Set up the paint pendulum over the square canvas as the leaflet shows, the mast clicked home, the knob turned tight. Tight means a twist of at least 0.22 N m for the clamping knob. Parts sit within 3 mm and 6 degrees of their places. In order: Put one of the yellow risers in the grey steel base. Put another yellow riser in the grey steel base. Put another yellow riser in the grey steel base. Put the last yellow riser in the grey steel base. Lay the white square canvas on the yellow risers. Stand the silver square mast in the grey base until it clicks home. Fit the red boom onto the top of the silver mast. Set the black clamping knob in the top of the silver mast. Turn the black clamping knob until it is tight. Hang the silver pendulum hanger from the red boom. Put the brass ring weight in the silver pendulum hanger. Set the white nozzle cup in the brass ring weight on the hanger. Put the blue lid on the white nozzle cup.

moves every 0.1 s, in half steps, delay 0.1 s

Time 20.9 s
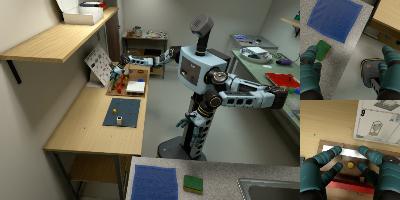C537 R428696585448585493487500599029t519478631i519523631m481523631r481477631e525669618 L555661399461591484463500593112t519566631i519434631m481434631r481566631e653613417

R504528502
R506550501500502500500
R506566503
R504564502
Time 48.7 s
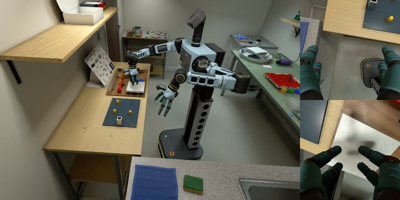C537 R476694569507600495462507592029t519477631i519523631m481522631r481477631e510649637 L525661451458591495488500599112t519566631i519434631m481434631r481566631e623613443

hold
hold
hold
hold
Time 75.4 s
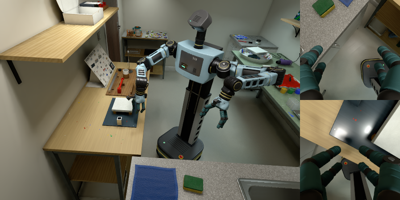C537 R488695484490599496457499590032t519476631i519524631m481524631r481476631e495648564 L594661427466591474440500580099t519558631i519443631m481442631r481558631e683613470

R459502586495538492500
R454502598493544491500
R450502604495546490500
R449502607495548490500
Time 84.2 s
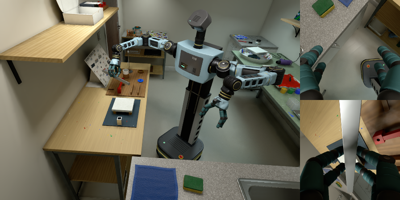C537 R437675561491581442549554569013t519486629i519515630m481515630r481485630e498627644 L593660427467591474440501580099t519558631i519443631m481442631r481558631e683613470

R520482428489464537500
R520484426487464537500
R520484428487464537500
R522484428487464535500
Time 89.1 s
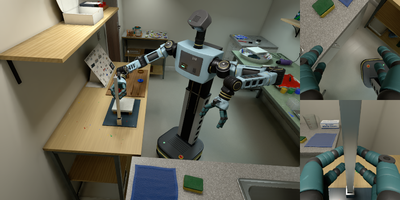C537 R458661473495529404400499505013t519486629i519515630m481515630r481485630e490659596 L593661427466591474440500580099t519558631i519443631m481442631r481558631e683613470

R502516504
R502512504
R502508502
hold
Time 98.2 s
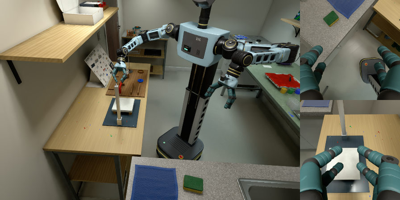C537 R452665529496568427400500505026t519479631i519521631m481521631r481479631e495614634 L593627427466591474440500580099t519558631i519443631m481442631r481558631e683580470

R484572624542498497500
R484572624540498497500
R484572624540500497500
R484572624540500499500
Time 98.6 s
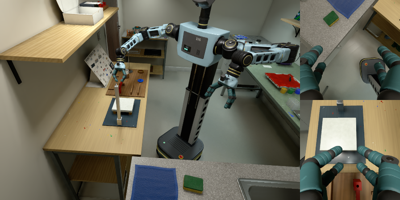C537 R449677550498583444400500504026t519479631i519521631m481521631r481479631e497609638 L593627427466591474440500580099t519558631i519443631m481442631r481558631e683580470

R484572622540500499500
R483568616538500499500 L502498502
R486562603536500497500
R491548581528500498500
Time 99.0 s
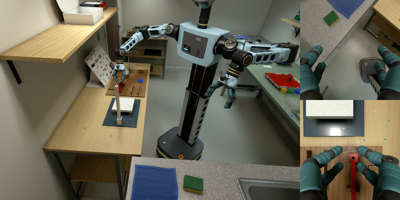C537 R446689569498593463400500504026t519479631i519521631m481521631r481479631e497608639 L593627427466591474440500580099t519558631i519443631m481442631r481558631e683580470

R493534559520500498500
R497520532512500499500
R499508516
hold
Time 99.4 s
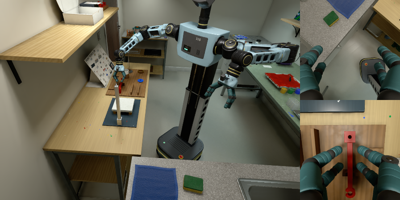C537 R444694579499596473400501504026t519479631i519521631m481521631r481479631e497609639 L593627427466591474440500580099t519558631i519443631m481442631r481558631e683580470

hold
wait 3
R502500500
R504500498
hold
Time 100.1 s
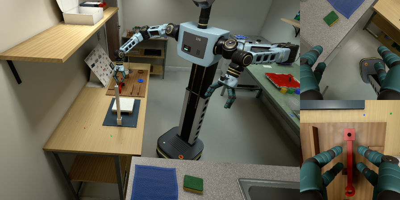C537 R444695579499596474400501505026t519479631i519521631m481521631r481479631e497609639 L593627427466591474440500580099t519558631i519443631m481442631r481558631e683580470

hold
hold
hold
R502510502
R502526504
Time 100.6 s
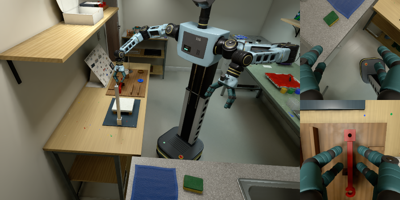C537 R444695578499596474400501505026t519479631i519521631m481521631r481479631e497610639 L593627427466591474440500580099t519558631i519443631m481442631r481558631e683580470

R502550504
R500564504
R502564502
R502552502
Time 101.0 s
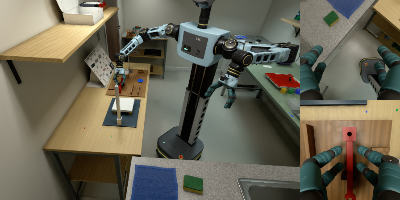C537 R444704579500596474400501504026t519479631i519521631m481521631r481479631e497615636 L593627427466591474440500580099t519558631i519443631m481442631r481558631e683580470

R502534502
R502516502
hold
Rt500505500i500495500m500494500r500505500
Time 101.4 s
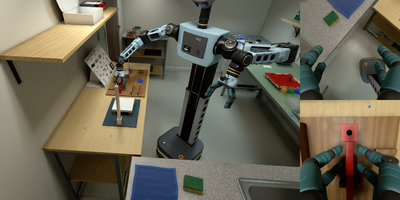C537 R444708579500596474400501504026t519479631i519521631m481521631r481479631e497618635 L593627427466591474440500580099t519558631i519443631m481442631r481558631e683580470

Rt500504500i500497500m500496499r500503500
Rt500511497i500484495m500483494r500517495
Rt500504500i500496500m500495500r500504500
Rt500503501i500497501r500503501
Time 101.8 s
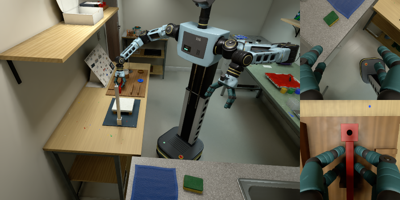C537 R444708579499597474400501504011t519486630i519513629m481513629r481486630e497618635 L593627427466591474440500580099t519558631i519443631m481442631r481558631e683580470

Rt500503499i500495499m500495499r500506498
Rt500514494i500479490m500478489r500523489
Rt500523487i500466478m500466477r500535477
Rt500523487i500465476m500465475r500535476
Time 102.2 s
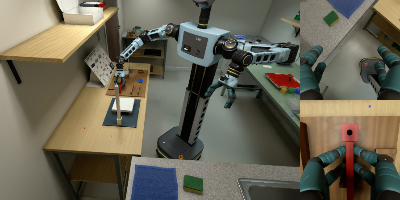C537 R444708579499597474400501505008t519488629i519512630m481512630r481488630e497618635 L593627427466591474440500580099t519558631i519443631m481442631r481558631e683580470

Ri500466477
Rm500466476
Rt500521488
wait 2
R502486500
R502468500
R502438498
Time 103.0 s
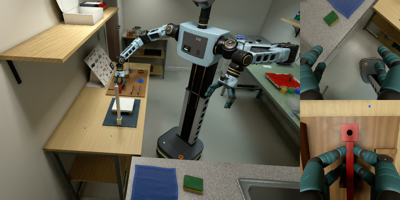C537 R444707579499596474400501505007t519488629i519512630m481511630r481488630e497617635 L593627427466591474440500580099t519558631i519443631m481442631r481558631e683580470

R505412490
R511396463
R520394432
R524398408
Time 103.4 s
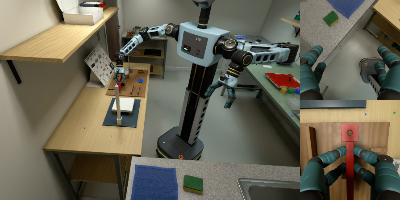C537 R445694576499596474400500505007t519488629i519512630m481511630r481488630e497610638 L593627427467591474440501580099t519558631i519443631m481442631r481558631e683580470

R527404393500500500500
R529408387
R531410385
R531410385
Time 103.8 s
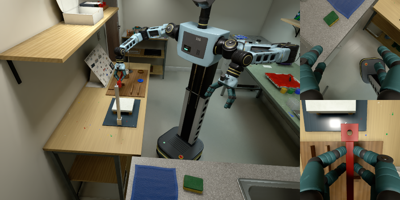C537 R449679559499597474400500505007t519488629i519512630m481511630r481488630e494612633 L593627427467591474440500580099t519558631i519443631m481442631r481558631e683580470

R531410387
R529410387
R529412387
R529412387
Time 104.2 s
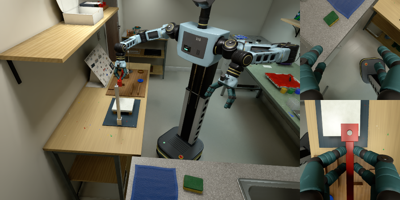C537 R454665540499597474400500505007t519488629i519512630m481511630r481488630e489615621 L593627427467591474440501580099t519558631i519443631m481442631r481558631e683580470

R531412387
R531410387
R531410387
R531410387
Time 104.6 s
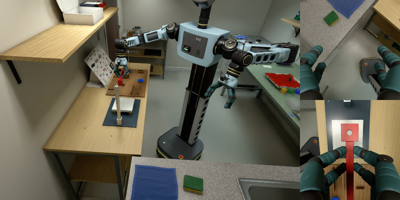C537 R458651522499597474400500505007t519488629i519512630m481511630r481488630e486615603 L593627427467591474440501580099t519558631i519443631m481442631r481558631e683580470

R531410387
R529410387
R529412389
R529416395
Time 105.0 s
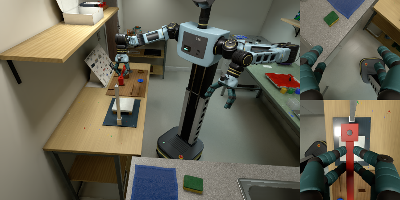C537 R463637503499597474400501505007t519488629i519512630m481511630r481488630e485609584 L593627427467591474440500580099t519558631i519443631m481442631r481558631e683580470

R526422406
R522438426
R516456449
R508474475
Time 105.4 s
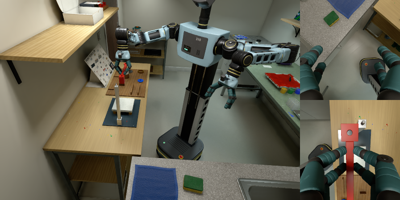C537 R467625488499597474400501505007t519488629i519512630m481511630r481488630e489600569 L593627427466591474440500580099t519558631i519443631m481442631r481558631e683579470

R503488492
hold
hold
hold
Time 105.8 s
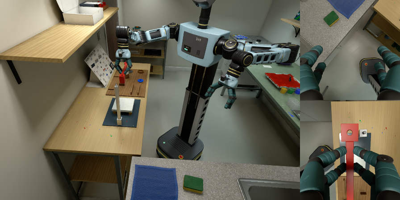C537 R468624485499597474400500505007t519488629i519512630m481511630r481488630e489599568 L593627427466591474440500580099t519558631i519443631m481442631r481558631e683580470

hold
Rt500520489i500466476m500466475
hold
R500498506
R501498508
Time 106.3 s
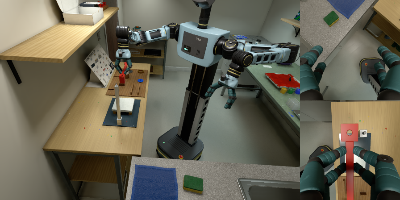C537 R468624485499597474400500505007t519488629i519511629m481511629r481488630e489599568 L593627427466591474440500580099t519558631i519443631m481442631r481558631e683579470

hold
R500498506
hold
hold
R490498503
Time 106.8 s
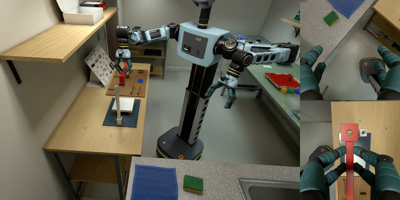C537 R468624485499597474400500505007t519488629i519511629m481511629r481488630e489600568 L593627427466591474440500580099t519558631i519443631m481442631r481558631e683579470

R480500502
R466502501
R456506500
R456512500500500502500
